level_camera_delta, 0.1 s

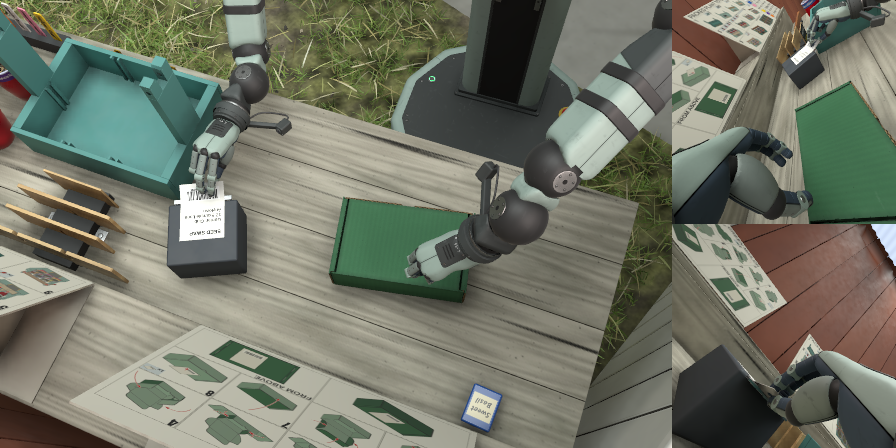R -323 1028 477, -32 57 -75, -21 -82 -53, 0, tips 12 36 103, 20 44 105, 5 46 105, -8 34 53. L 50 976 318, 2 99 12, 95 -5 31, 41, tips 13 -13 105, 20 -66 105, 6 -66 105, -8 -34 56. Base. Camera 1111, -10 93 36, 99 10 0

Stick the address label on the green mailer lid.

R504488509501500500500t502514494i497491496m499490495r500500499 L500500500500500500499t500500500i500499500m500501500r500499499 B500500500
